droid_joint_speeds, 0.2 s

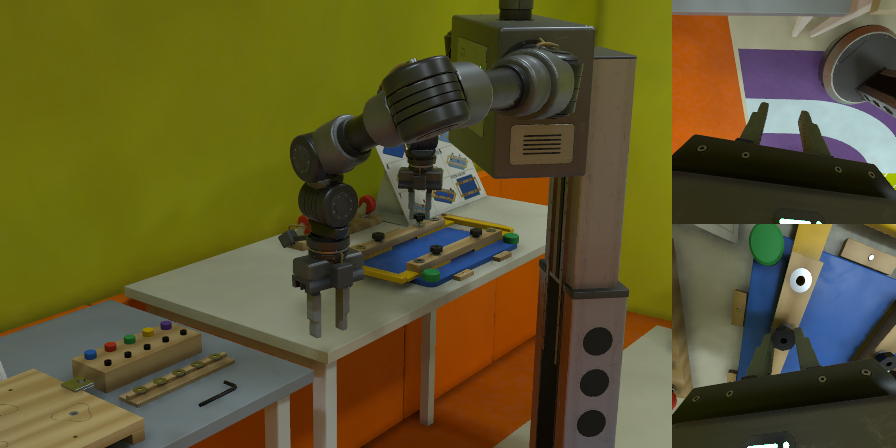R joints 83 112 -132 125 -46 -24 -161, 114 -545 70, 0 0 -100, -96 28 0, 29. L joints 98 50 -122 113 -64 -6 -88, 450 361 143, 0 0 -100, -85 -53 0, 43. Torso joints 851. Base. Camera 602 1794 727, -11 -96 -28, -99 12 0

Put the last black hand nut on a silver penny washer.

[0.00, -0.07, -0.11, -0.05, 0.12, -0.01, -0.02, 0.79, -0.01, 0.00, 0.00, -0.01, 0.00, 0.00, 0.00, 0.61, 0.002, 0.000, 0.000, 0.00]
